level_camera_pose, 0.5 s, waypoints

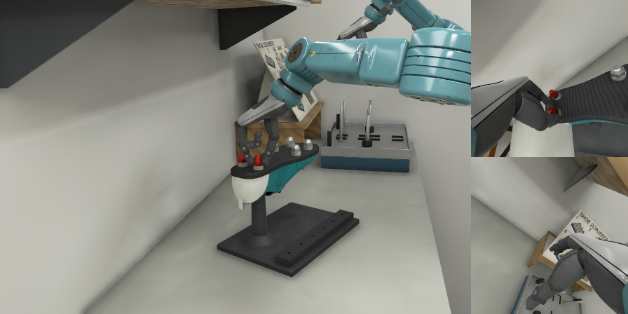R 335 117 1321, 0 100 0, -88 0 48, 96, tips 15 -12 123, 21 106 124, 4 106 125. L 34 260 869, 0 100 0, 98 0 -18, 5, tips 16 -32 124, 15 -61 125, 6 -44 65. Base. Camera 470, -1 28 96, 100 5 0
R584529580500600500412500548096t500500500i500500500m500500500 L508565467500600500598500482005t500500500i500500500m500500500 B500500500

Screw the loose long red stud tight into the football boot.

L508565467500600500591500542009t500502500i499497501m500500501
